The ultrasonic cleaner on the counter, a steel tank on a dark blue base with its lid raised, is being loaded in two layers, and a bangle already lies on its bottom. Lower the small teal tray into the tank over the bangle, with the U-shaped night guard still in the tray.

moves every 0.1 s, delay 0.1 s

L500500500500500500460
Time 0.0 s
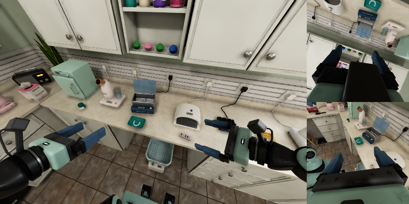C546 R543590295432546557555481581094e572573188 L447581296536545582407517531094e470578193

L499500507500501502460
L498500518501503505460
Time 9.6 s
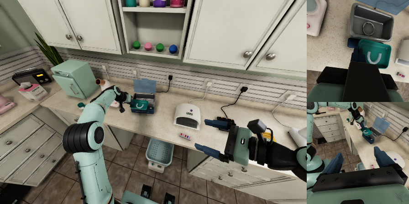C546 R543590295432546557555481581094e572573188 L458644387526585545596480482003e447580289

L515495541
L511498532
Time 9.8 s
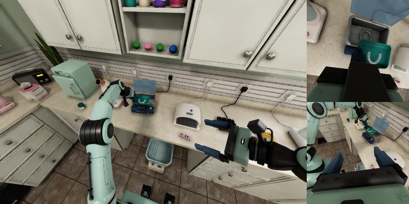C546 R543590295432546557555481581094e572573188 L463641398524585546597480487003e451586296

L507500520501499500500
L504500511
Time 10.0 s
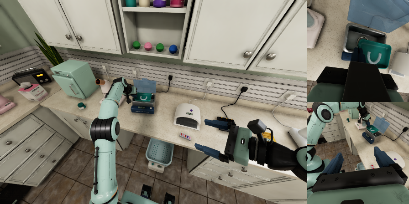C546 R543590295432546557555481581094e572573188 L465640403523585547597479489003e454592302

hold
hold
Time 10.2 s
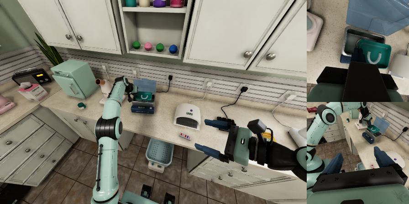C546 R543590295432546557555481581094e572573188 L466641407523585547597480489003e455595304

hold
hold
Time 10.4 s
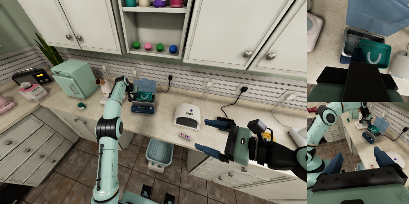C546 R543590295432546557555481581094e572573188 L466641407523585548597480489003e455596304

hold
L501502507502500500500
L502505514503500499500
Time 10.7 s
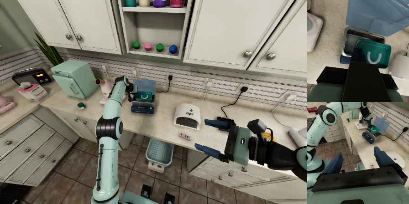C546 R543590295432546557555481581094e572573188 L466641407523585548597480489003e455596304

L503511521504501499500
L502516522504501499500
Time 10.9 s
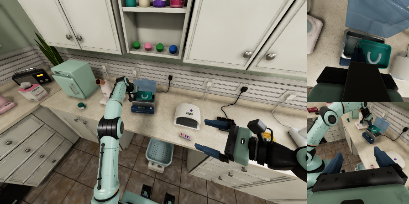C546 R543590295432546557555481581094e572573188 L466642410523584549597480489003e455597306

L502521516
L501524510
